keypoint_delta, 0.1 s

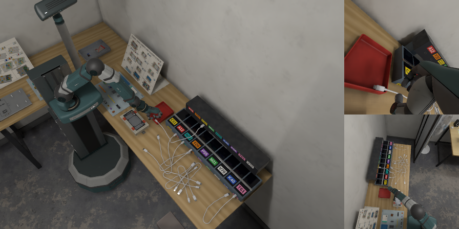R -167 1620 1092, 4 98 -18, 98 -1 20, 11, tips 17 29 106, 17 65 108, 6 44 74. Base. Camera 1703, -2 82 57, 100 3 0

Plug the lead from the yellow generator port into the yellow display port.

R505511502511497488502497490t500502500i500497500m500500500 B500500500
